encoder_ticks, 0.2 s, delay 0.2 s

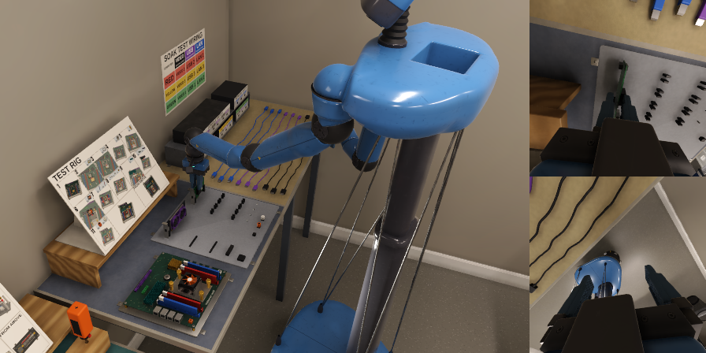R joints 35 0 114 0 -113 -18, 360 -411 95, 0 0 -100, -29 -96 0, 94. L joints -9 43 43 0 -86 -66, 659 121 67, -1 0 -100, -97 -26 1, 17. Torso joints 831. Base. Camera -344 1247 1178, 42 -70 -58, -83 -55 5
2447,2044,3342,2051,758,1843,94,1943,2535,2541,2050,1065,1297,17,831,0,0,2048

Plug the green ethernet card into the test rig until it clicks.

2447,2044,3342,2051,758,1843,94,1943,2535,2541,2050,1065,1297,0,831,0,0,2048
